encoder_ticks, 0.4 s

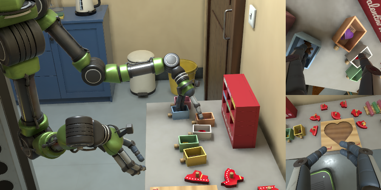R joints 55 -12 139 63 -115 67, 385 -392 201, 63 -14 -76, -21 -98 0, 32, tips 0 -25 145, 12 24 146, -12 24 146. L joints -5 25 73 49 -71 114, 669 63 53, 11 -23 -97, 40 -88 26, 126, tips 0 75 145, 12 -74 147, -12 -74 147. Torso joints 586. Base. Camera 309 -1229 920, 10 86 -50, 99 -15 -6
2673,1916,3633,2759,745,2809,32,0,-25,145,12,24,146,-12,24,146,1995,2330,2877,2604,1239,3345,126,0,75,145,12,-74,147,-12,-74,147,586,0,0,2048

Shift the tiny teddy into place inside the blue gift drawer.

2673,1916,3633,2760,745,2809,32,0,-26,145,12,23,147,-12,24,146,1997,2337,2897,2616,1181,3331,126,0,75,145,12,-74,146,-12,-74,146,586,0,0,2048
